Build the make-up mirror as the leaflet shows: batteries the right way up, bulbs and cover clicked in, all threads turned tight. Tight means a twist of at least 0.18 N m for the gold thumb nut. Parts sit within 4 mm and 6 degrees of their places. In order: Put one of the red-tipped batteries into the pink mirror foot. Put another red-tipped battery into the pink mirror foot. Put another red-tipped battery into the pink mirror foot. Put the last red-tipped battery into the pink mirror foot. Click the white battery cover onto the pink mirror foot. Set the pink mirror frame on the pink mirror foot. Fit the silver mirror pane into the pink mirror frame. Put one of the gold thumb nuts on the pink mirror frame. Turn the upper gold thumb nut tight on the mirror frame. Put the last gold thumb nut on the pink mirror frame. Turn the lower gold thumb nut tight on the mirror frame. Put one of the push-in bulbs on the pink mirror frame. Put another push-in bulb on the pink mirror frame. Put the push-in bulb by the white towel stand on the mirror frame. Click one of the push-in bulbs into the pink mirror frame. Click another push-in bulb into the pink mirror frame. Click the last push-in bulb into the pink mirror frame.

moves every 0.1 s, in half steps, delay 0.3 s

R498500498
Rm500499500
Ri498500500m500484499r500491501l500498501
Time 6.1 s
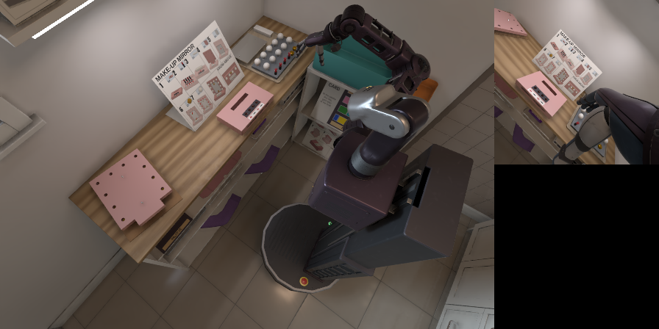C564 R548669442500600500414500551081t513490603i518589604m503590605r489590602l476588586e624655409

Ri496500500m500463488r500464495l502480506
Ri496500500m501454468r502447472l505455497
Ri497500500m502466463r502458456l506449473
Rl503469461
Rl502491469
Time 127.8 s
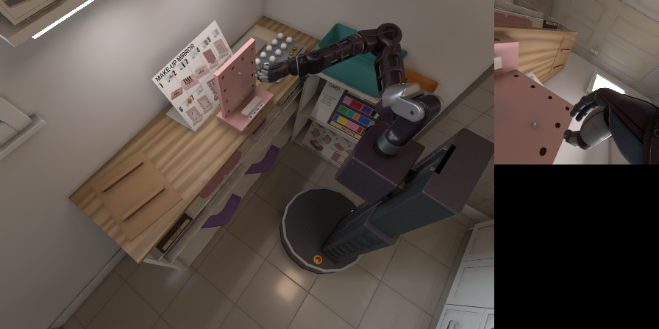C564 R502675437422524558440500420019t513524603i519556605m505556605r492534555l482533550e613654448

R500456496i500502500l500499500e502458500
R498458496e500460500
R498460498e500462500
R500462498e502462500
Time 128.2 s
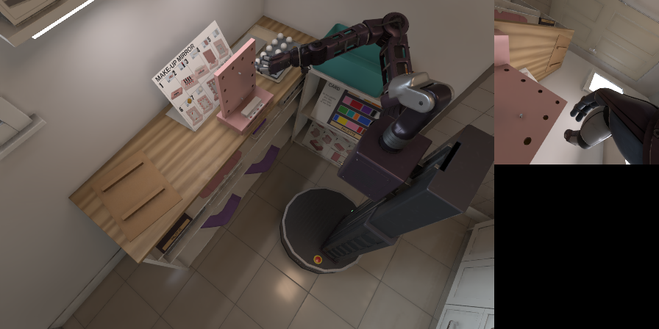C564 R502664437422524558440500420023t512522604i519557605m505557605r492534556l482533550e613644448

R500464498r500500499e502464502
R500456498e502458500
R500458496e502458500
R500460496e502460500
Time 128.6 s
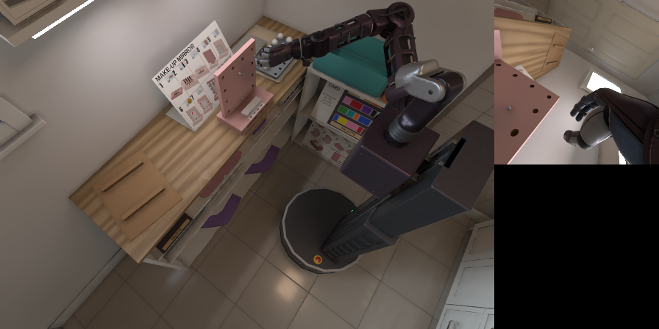C564 R502656437422524558440500420024t512521604i520558605m505557605r492534556l482532550e613636448

R498460496e500462500
R498460498e502462500
R500462498e502464500
R500462498e502464500
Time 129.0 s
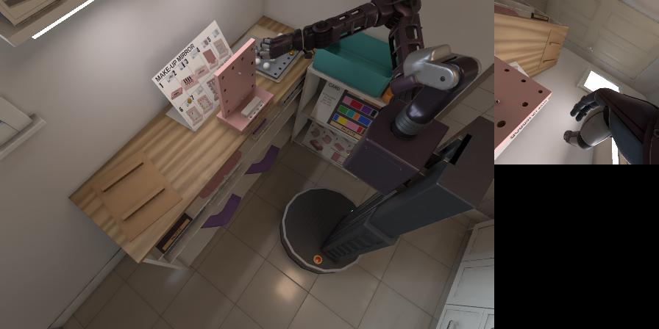C564 R502647437422524558440500420024t512521604i520558605m505557605r492533555l482532550e613627448

R500462496e502464500
R498464496e500464500
R498466496e500466502
R500474498e500474504
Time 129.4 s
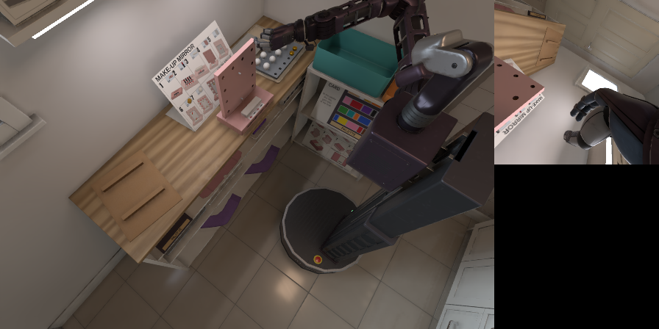C564 R502639437422524558440500420024t512521604i520558605m505557605r492533555l482532550e613619448

R500486498e502486504
hold
hold
hold
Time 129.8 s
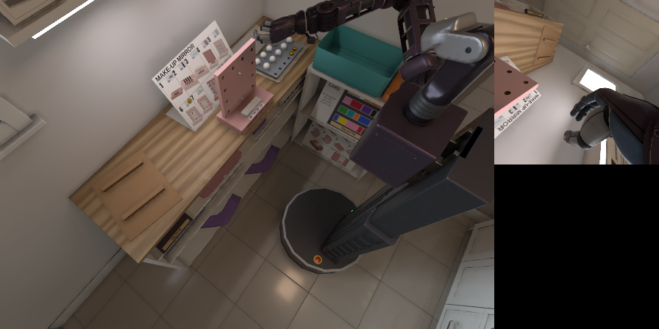C564 R502634437422524558440500420024t512521604i520558605m505557605r492533555l482532550e612614449

hold
B501499502
B506493511
B515484526
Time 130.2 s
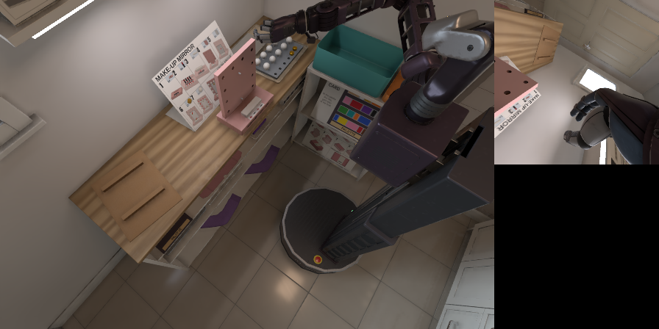C564 R502634437422524558440500420024t512521604i520558605m505557605r492533555l482532550e612614449

B525474543
B533466556
B537461563
B538461565
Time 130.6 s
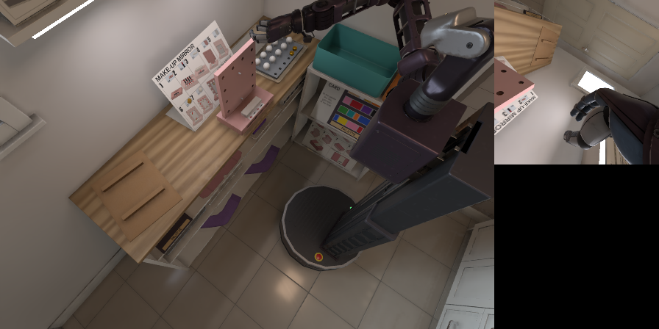C564 R495633436418524553446500416024t512521604i520558605m505557605r492533555l482532550e604614458

B536463562
B530469553
B522477538
B512487521
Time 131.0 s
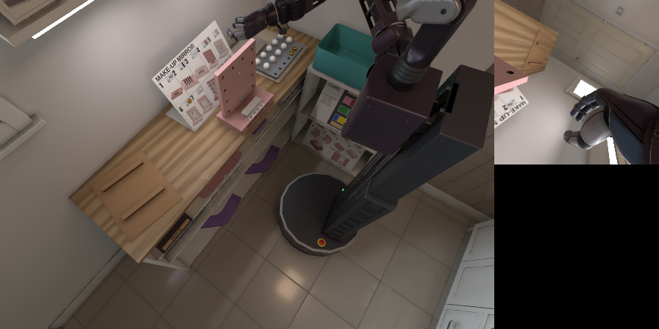C564 R474634440410524536463500407024t512521604i520558605m505557605r492533555l482532550e578614479

hold
B500500501
B501500502
B502498503
